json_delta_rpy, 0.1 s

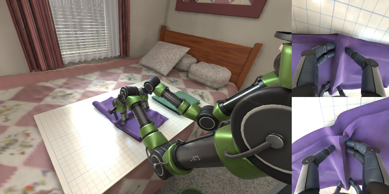R 661 -85 34, 0 1 -100, -100 1 0, 27, tips 0 -22 144, 12 22 145, -12 22 146. L 655 92 34, 0 0 -100, 99 11 0, 24, tips 0 20 144, 12 -21 145, -12 -21 145. Base. Camera 133 470 614, 56 -63 -53, -70 -70 9

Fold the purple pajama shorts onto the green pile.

{"right": {"grip": 0.00, "thumb": {"thumb_x": 0.0, "thumb_y": 5.7, "thumb_z": -3.4}, "index": {"index_x": 0.0, "index_y": -4.8, "index_z": -1.6}, "middle": {"middle_x": 0.0, "middle_y": -4.9, "middle_z": -2.6}}, "left": {"grip": 0.00, "thumb": {"thumb_x": 0.0, "thumb_y": -4.6, "thumb_z": -1.4}, "index": {"index_x": 0.0, "index_y": 3.9, "index_z": -0.5}, "middle": {"middle_x": 0.0, "middle_y": 4.9, "middle_z": -0.5}}}
